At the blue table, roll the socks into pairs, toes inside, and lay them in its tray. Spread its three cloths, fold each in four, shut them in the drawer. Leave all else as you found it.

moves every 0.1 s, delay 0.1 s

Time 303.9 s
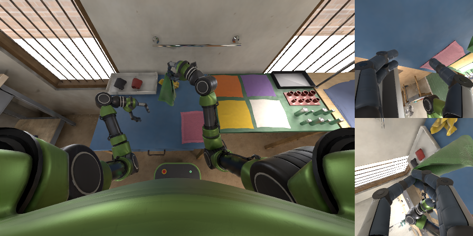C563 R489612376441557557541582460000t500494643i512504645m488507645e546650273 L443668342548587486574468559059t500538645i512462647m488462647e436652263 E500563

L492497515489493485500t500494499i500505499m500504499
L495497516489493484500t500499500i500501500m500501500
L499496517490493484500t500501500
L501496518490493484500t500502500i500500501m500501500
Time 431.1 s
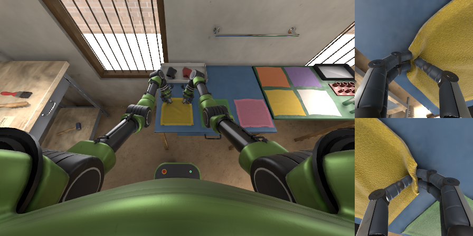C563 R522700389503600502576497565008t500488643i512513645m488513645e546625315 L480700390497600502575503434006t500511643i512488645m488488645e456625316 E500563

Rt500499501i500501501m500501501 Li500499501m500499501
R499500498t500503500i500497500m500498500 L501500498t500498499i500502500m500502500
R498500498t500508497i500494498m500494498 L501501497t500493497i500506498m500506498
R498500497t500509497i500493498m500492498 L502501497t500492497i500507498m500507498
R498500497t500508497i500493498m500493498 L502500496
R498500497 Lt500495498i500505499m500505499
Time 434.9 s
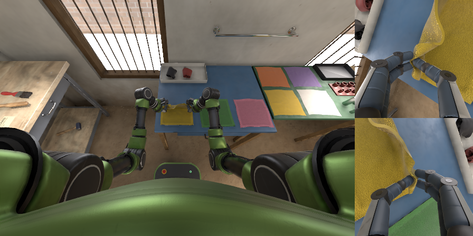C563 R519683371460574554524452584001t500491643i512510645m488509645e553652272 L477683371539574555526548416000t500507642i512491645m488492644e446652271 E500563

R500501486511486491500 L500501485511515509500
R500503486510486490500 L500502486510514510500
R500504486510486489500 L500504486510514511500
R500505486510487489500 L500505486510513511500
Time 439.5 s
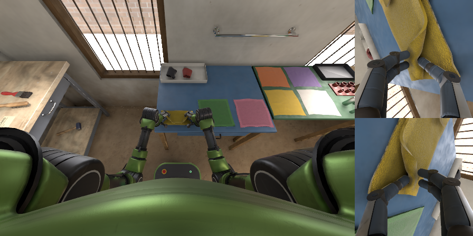C563 R518696354455569557454427551019t500481645i512517646m488517646e555655248 L478696354544568558454573449019t500519645i512483647m488482646e444655246 E500563

R498497501t500496500 L501496501i500496500
R499497502t500495500i500506500m500506500 L501497501t500505500i500494500m500494500
R499497502t500496500 L502497502t500504500m500496500
R498496501t500495500i500505500m500505500 L502497502t500505500i500495500m500495500
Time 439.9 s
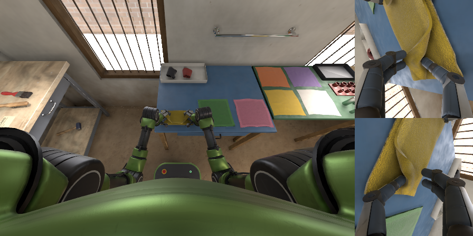C563 R518695355455569557454427551031t500475645i512523646m488523646e555655249 L479695354544569558454573449030t500524645i512477647m488477647e444655247 E500563

R498496501i500504500m500504500 L502496501t500504500i500496500
R498496501t500495500i500506500m500505500 L502496501t500505500i500494500m500495500
R498497501m500504500 L502496501i500496500
R498497501t500495500i500505500m500506500 L502497501t500505500i500495500m500494500
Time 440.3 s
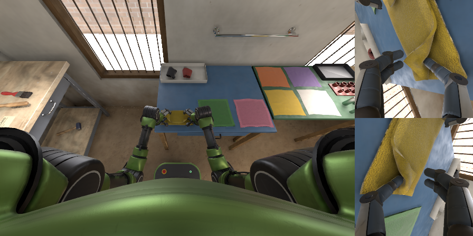C563 R517694356455569557454427551041t500470645i512529647m488528646e554655250 L479694355544568558454573449041t500530645i512471647m488472647e444655248 E500563

R499497501i500504500m500504500 L501497501t500504500i500496500m500496500
hold
hold
hold
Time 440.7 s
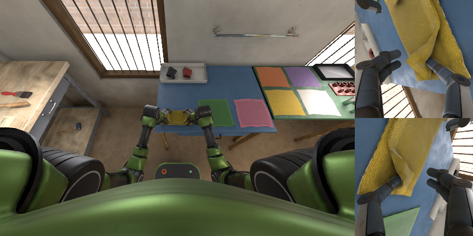C563 R517693356455569557454427551050t500466645i512533646m488533646e554655250 L480693356544568558454573449050t500534645i512467647m488467647e444655249 E500563

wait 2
R502499496 L497499496
R506499493 L494499493
R509499490 L491499490
R511499489 L489499489
R512499488 L488499488
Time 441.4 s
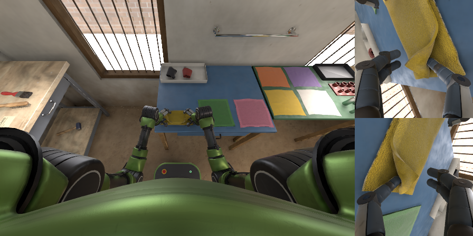C563 R518693354455569557454427551050t500466645i512533646m488533646e555655248 L478693354544569558454573449050t500534645i512467647m488467647e444655247 E500563

R513499488 L487499487
R514500487 L486500487
R514499487t500501500i500499500m500499500 L486499487i500501500
R514498486t500501500m500500501 L486498487
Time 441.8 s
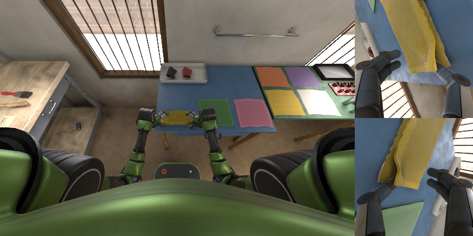C563 R523693351455569557454427551050t500466645i512533646m488533646e556655244 L474693350544568558454573449050t500534645i512467647m488467647e443655243 E500563

R514496487m500499500 L487496488t500499500m500501500
R513495488 L488495488
R512494489t500501500 L488494489i500501500
R510494490 L489494490
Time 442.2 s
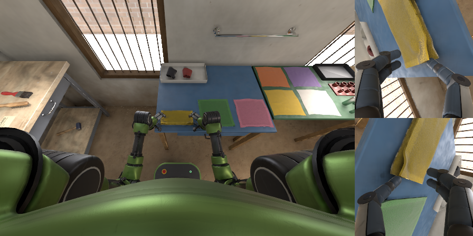C563 R530691343455569557454427551048t500467645i512532646m488532647e557654235 L471691343545568557454573449049t500533645i512468647m488468647e444654235 E500563

R508494491 L491494491
R506496494
hold
L499499498
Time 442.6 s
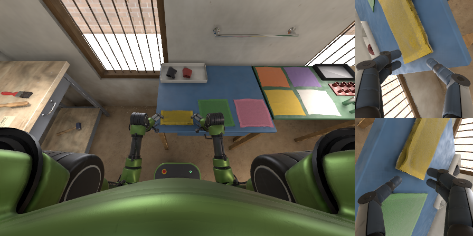C563 R533689340455569557454427551047t500468645i512532646m488532646e557653233 L468689340545568558454573449048t500533645i512468647m488468647e444653233 E500563

hold
hold
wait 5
R503498500501502500500 L500499500500496499500
R507498500501504500500 L501498500499492498500
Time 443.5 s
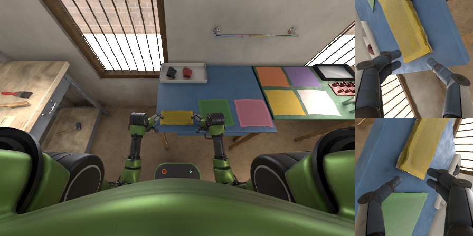C563 R531690343455569557454427551047t500468645i512532646m488532646e556654236 L466690343544568558454573449048t500533645i512468647m488468647e443654235 E500563

R510497501500506500500 L501498500499488497500
R512497501500507501500 L501497499499486497500
R513497502500507501500 L501497499499485496500
R513497502500507501500 L501497500499484496500
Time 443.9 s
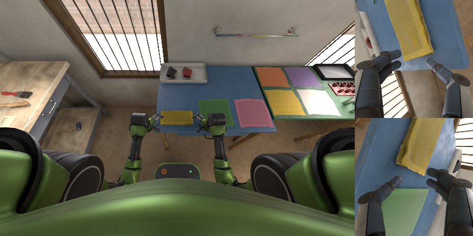C563 R534689344458568560457427553047t500468645i512532646m488532646e555654236 L466689343539568562463573443048t500533645i512468647m488468647e443654234 E500563

R513497502500508501500 L501497501499483496500
R514496502500509501500 L502497501499482495500
R515496503500509501500i500499500 L502497501499482495500
R515496503500509501500 L502497501498481495500
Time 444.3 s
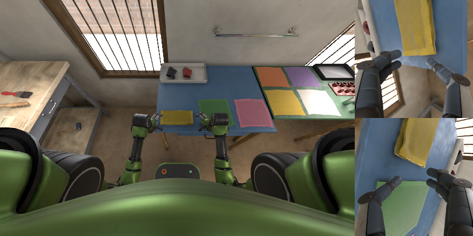C563 R541687342464568564464427557047t500468645i512532646m488532646e556653232 L468688341529567568478574436048t500533645i512468647m488468647e443653230 E500563

R515497504500510501500 L502497501498480495500
R515497504500510500500 L502497502498480495500i500499500m500499500
R516497504500510500500 L502497502498480494500
R516496504501510501500 L502497502497480493500
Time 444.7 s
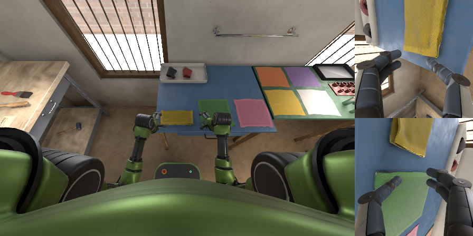C563 R546687343470568567471426561047t500468645i512532647m488532646e555653232 L468687342517567572499573432048t500533645i512468647m488468647e442653231 E500563

R516496505501511501500 L503498503496480492500
R516497505500511501500t500501500 L503498503495479492500t500501500
R516497506500511501500m500499500 L503498504494479491500
R516497506500511501500 L503498504493480491500
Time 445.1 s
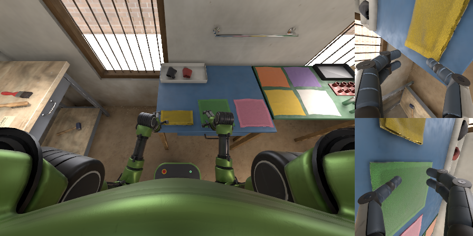C563 R552685345479567571480426564047t500468645i512532647m488532646e555654233 L469686343505570572522569431049t500533645i512468647m488467647e442654234 E500563

R515497506499511500500 L504498504493480491500
R515498505499511500500 L504498504494480491500i500499500m500499500
R515498506499511500500 L505498505494479490500
R515497506499511500500 L504499505494479490500
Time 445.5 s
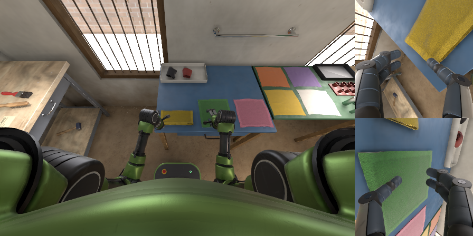C563 R556686351487568573489426567046t500468645i512532647m488531647e554655239 L468687347495575566547560435049t500534645i512468647m488467647e442655241 E500563

R515497507499511500500i500499500 L505498505494479490500
R515497507499511500500 L505499505493480491500t500501500
R515498506500511500500 L505498505493480491500
R515497507500511500500 L505499505492481491500
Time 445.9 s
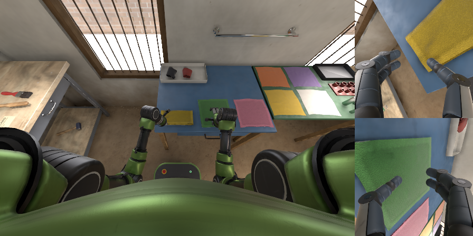C563 R561685354497569573498427568046t500468645i512531647m488531647e554655242 L469687349488581557568549446050t500534645i512467647m488467647e444655246 E500563

R514498507499511500500 L504499505491482491500
R513498507499511500500t500501500 L504500505489483492500
R513498507499511500500 L504501506488483492500
R513498507500510499500 L505502506487484493500i500499500m500499500
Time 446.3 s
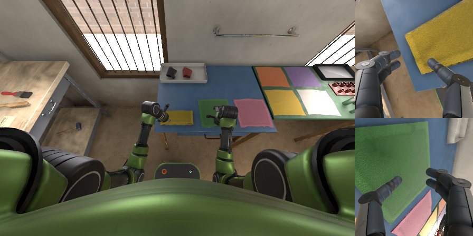C563 R567685357506569572507428569045t500469645i512531647m488531647e554655246 L471687351485588545584535458051t500535645i512467647m488467647e445655253 E500563

R512498507499510500500 L505502506488484493500
R511498507499509500500 L505502505488485493500
R511498507499509500500 L504503504489486493500
R511498506500509500500 L504504505489486493500
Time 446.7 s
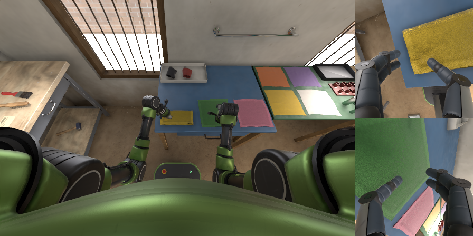C563 R571684359515570570515428568045t500469645i512531647m488531647e555655250 L473688353486595528593522472051t500535645i512466647m488466646e447654261 E500563

R510498506500509500500i500499500m500499500 L504504505490487493500
R510499506500508500500 L504504505490487494500
R509499506499508500500 L505504504491488494500
R509499506499508500500 L505504504491488495500t500501500
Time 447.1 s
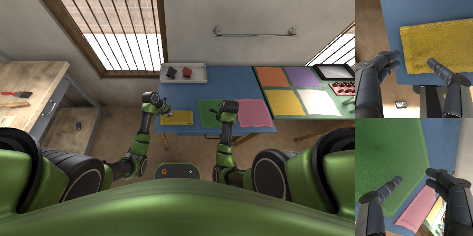C563 R575684362522570568523429566044t500469645i512530647m488530647e555655253 L474690354491599514598511485051t500535645i512466647m488466646e447653267 E500563

R508499506500507500500 L504504504492489495500
R507499505500506500500 L503504503492490495500
hold
hold
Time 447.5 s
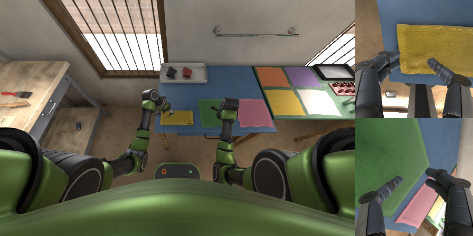C563 R578684364528571565528429565044t500469645i512530647m488530647e556655257 L476691356496600502600504498052t500535645i512466647m488466646e448652271 E500563

hold
hold
L500503499
L500506500
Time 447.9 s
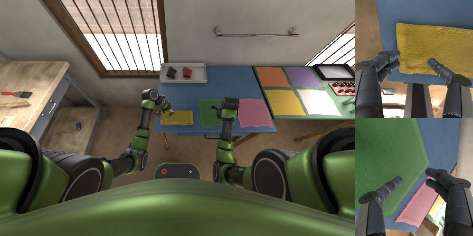C563 R579684364529571565529429564044t500469645i512530647m488530647e556655257 L476692356497600500600503500052t500535645i512466647m488466646e448652272 E500563

L499509499
L499511499
L499512499
L499512499
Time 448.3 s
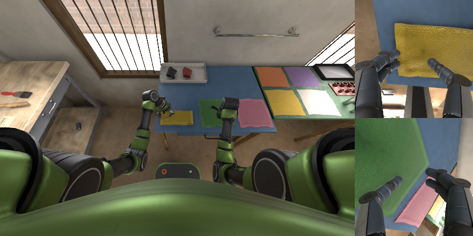C563 R579684364529571565529429564044t500469645i512530647m488530647e556655257 L476695356497600500600503500052t500535645i512466647m488466646e447652271 E500563

L499511499
L499509499
hold
Li500499500
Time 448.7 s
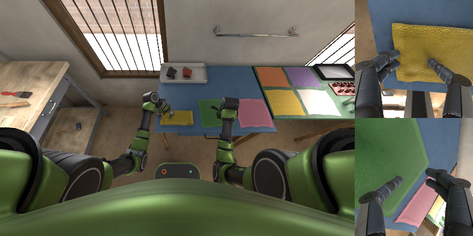C563 R579684364529571565529429564044t500469645i512530647m488530647e556655257 L476699356497600500600503500052t500535645i512466647m488466646e447652271 E500563

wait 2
L501502500t500498500i500502500m500502500
Lt500492499i500506499m500506499
L502502499500500501500t500487497i500510498m500510498
L503502499t500487497i500511498m500511498
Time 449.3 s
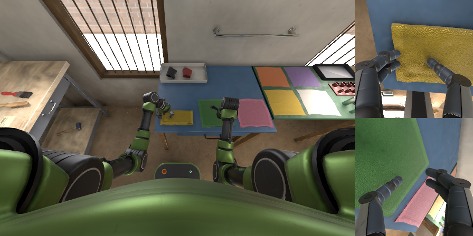C563 R581683361529571564530429564044t500469645i512530647m488530647e557654254 L478698353497600500600503499049t500534645i512467647m488467646e448651268 E500563

L503501499t500489498i500510499m500510499
L503501499t500492499i500509499m500508499
L502500499t500493499i500507499m500507499
L502500499t500494499i500506499m500506499
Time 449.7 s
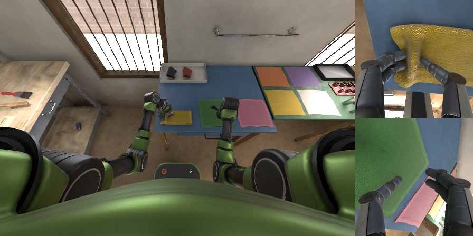C563 R579684364529571565529429564044t500469645i512530647m488530647e556655257 L477699356497600500600503500024t500520642i512479645m488479644e448652271 E500563

L503500499t500496500i500505500m500505500
Lt500499501i500502501m500502501
L502500499t500502502i500500501m500500501
Lm500499501
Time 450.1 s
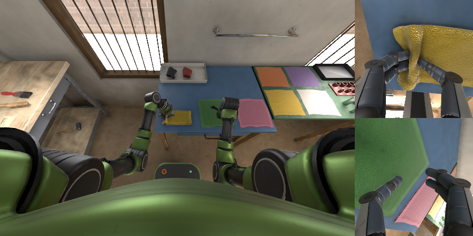C563 R579684364529571565529429564044t500469645i512530647m488530647e556655257 L478699356497600500600503500014t500515642i512484645m488484644e448652271 E500563

Lt500503502i500499501m500499501
Lm500499501
Lt500503501i500499501m500499501
Lt500501501i500500501m500500501
L501501499t500497500i500503500m500503500
Lt500492498i500507498m500507498
L502502499t500491496i500509497m500508497
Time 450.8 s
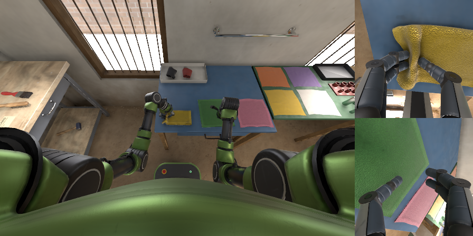C563 R579684364529571565529429564044t500469645i512530647m488530647e556655257 L479699356497600500600503500015t500516644i512484646m488484646e448652271 E500563

L502501499t500491497i500508498m500508498
L502501499
L502500499
Li500506498m500506499
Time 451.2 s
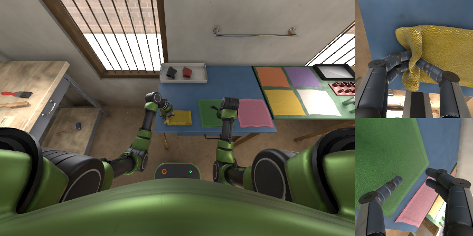C563 R579684364529571565529429564044t500469645i512530647m488530647e556655257 L479699356496600500600504500007t500512643i512488645m488488645e448652271 E500563

L501501499t500493498i500507498
hold
Lm500507498
Lt500493497i500507498
hold
Li500508498
Lt500492497
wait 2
L502496499500500501500
L503490500500500503500
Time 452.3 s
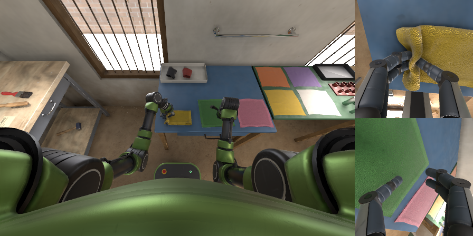C563 R579684364529571565529429564044t500469645i512530647m488530647e556655257 L480699356496600500600504500006t500511643i512488646m488488645e448652272 E500563

L505486500500500505500m500507498
L506484500500500506500m500507498
L508485499500500508500i500508497
L509485500500500509500
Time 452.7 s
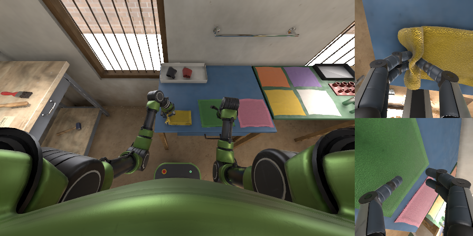C563 R579684364529571565529429564044t500469645i512530647m488530647e556655257 L481695356491600500600509500006t500511643i512489646m488489645e450652273 E500563

L510487500500500510500t500491497m500507497
L511488499500500510500
L512490499500500511500
L513490499500500511500m500508497
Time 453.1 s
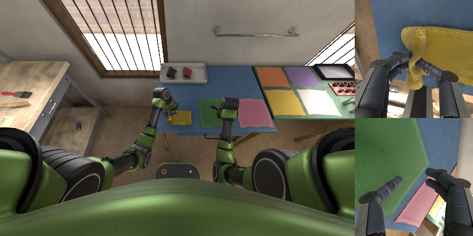C563 R579684364529571565529429564044t500469645i512530647m488530647e556655257 L484691356480598500598520500005t500511644i512489646m488489646e453651276 E500563

L513492499500500511500
L514493499500500511500
L515494499500500512500
L515495499500500512500
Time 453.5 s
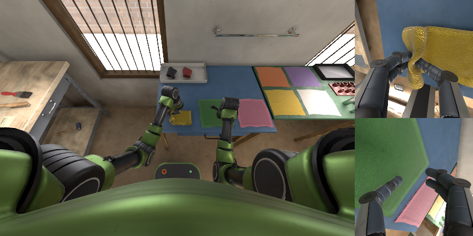C563 R579684364529571565529429564044t500469645i512530647m488530647e556655257 L488688356467594500594533500005t500510643i512489646m488488646e457649279 E500563

L516496499501500512500
L515497499501500512500
L516499499500500511500
L516501499500500511500
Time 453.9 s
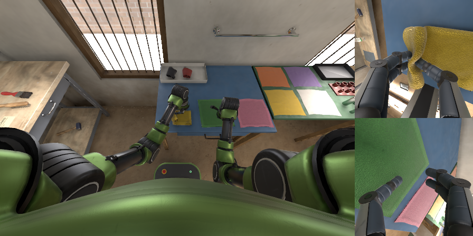C563 R579684364529571565529429564044t500469645i512530647m488530647e556655257 L494686356453589500589547500005t500510643i512488646m488488646e463647282 E500563

L516503499500500511500
L516505499500500511500
L516506499500500510500
L516506499501500509500
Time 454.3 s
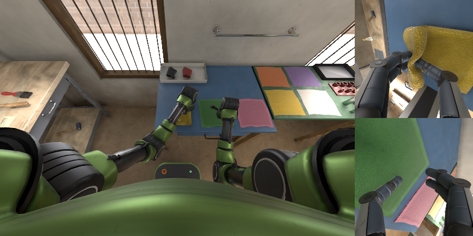C563 R579684364529571565529429564044t500469645i512530647m488530647e556655257 L499687356442581499581558500005t500510643i512488646m488488646e469644285 E500563

L516507499501500508500t500492497
L515508499501500507500
L514509499500500507500
L512509499500500506500i500510496
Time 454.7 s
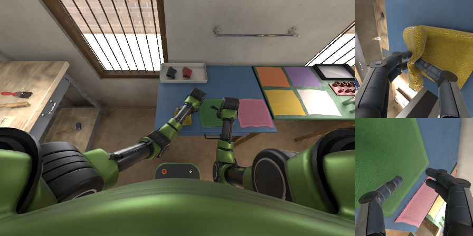C563 R579684364529571565529429564044t500469645i512530647m488530647e555655257 L505690356433575500575567501004t500510643i512488646m488488646e475640288 E500563

L509506499500500504500
hold
hold
hold
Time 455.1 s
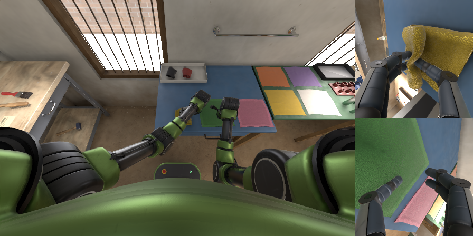C563 R579684364529571565529429564044t500469645i512530647m488530647e555655257 L508692356429571499571571501004t500510643i512488646m488488646e479637290 E500563

hold
hold
hold
L498500499
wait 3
